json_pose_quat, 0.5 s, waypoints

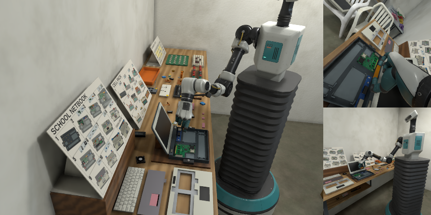R 587 -208 98, 4 -8 -100, 87 49 0, 27, tips 17 19 107, 17 76 108, 6 45 63, -10 43 56, -22 42 51. Base. Camera 1492 305 810, -70 -51 -50, -61 80 3
{"arm": {"position": [0.587, -0.208, 0.098], "rotation": [0.040, 0.505, 0.862, -0.025], "gripper": 0.027, "thumb": [0.017, 0.019, 0.107], "index": [0.017, 0.076, 0.108], "middle": [0.006, 0.045, 0.063], "ring": [-0.010, 0.043, 0.056], "little": [-0.022, 0.042, 0.051]}, "base": [0.000, 0.000, 0.000]}

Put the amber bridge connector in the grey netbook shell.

{"arm": {"position": [0.615, -0.219, 0.050], "gripper": 0.012, "thumb": [0.017, 0.025, 0.105], "index": [0.017, 0.071, 0.107], "ring": [-0.011, 0.042, 0.056], "little": [-0.021, 0.042, 0.051]}, "base": [0.000, 0.000, 0.002]}
